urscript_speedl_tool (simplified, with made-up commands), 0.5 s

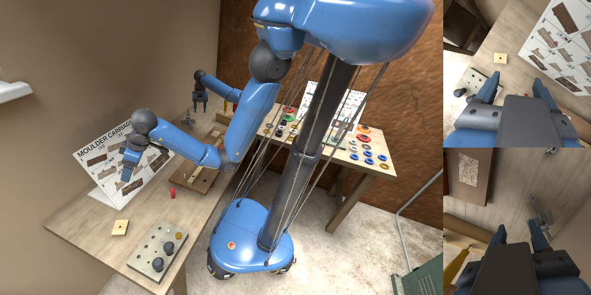R -90 674 1211, 1 100 -1, -99 0 -12, 50. L -286 551 526, -37 93 0, 0 0 100, 72. Base. Camera 814, 5 63 78, 100 -8 0

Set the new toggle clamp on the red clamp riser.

right: speedl(in_tool([-0.118, 0.145, 0.003, 0.00, 0.00, -0.45]), a=5)
right: rq_move(120)
left: speedl(in_tool([0.000, 0.000, 0.000, 0.00, 0.00, 0.00]), a=5)
left: rq_move(61)
set_base([0.000, 0.000, 0.000])
